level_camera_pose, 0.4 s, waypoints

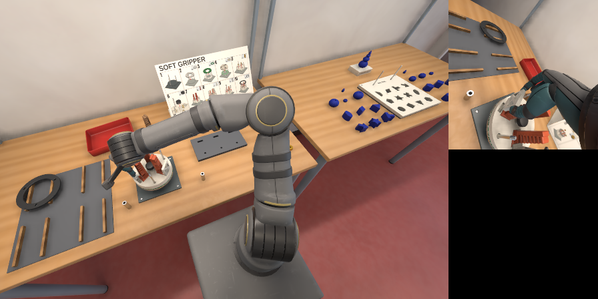R -306 517 301, 0 100 0, -79 0 61, 23, tips 13 15 104, 13 62 105, 5 38 53. Base. Camera 662, 0 80 59, 100 0 0
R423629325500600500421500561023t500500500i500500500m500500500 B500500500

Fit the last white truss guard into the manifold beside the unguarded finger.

R424635326500600500421499561007t501510499i501491499
